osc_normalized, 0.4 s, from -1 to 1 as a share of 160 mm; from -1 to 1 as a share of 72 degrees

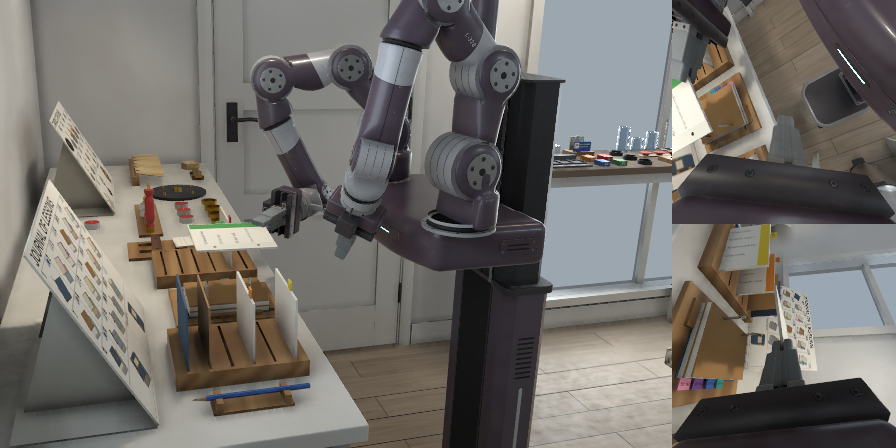R 362 -56 1015, 70 72 -5, -4 11 99, 3. L 242 97 1006, 3 -52 -85, -77 54 -36, 0. Base. Camera 645 1284 1426, -30 -91 -28, -95 30 3

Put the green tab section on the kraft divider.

[0.045, -0.066, -0.266, 0.020, 0.017, -0.021, 1.00, 0.000, 0.000, 0.000, 0.000, 0.000, 0.000, 0.99, 0.000, 0.000, 0.000]
